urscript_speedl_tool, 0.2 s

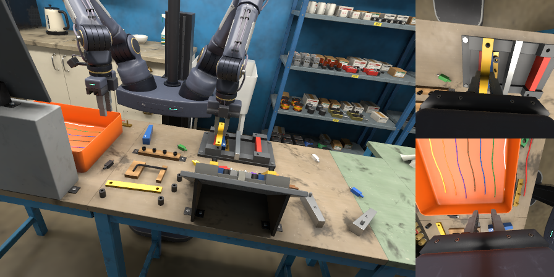R -303 365 715, 0 100 0, 9 0 100, 28. L 88 418 732, 0 100 0, 99 0 -13, 20. Base. Camera 487, 5 52 85, 100 -10 0

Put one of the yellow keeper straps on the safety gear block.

speedl(in_tool([0.273, -0.053, -0.001, 0.00, -0.01, 0.06]), a=5) # right
rq_move(189) # right
speedl(in_tool([0.001, -0.003, 0.020, 0.01, -0.02, 0.02]), a=5) # left
rq_move(255) # left
set_base([0.000, 0.000, 0.00])
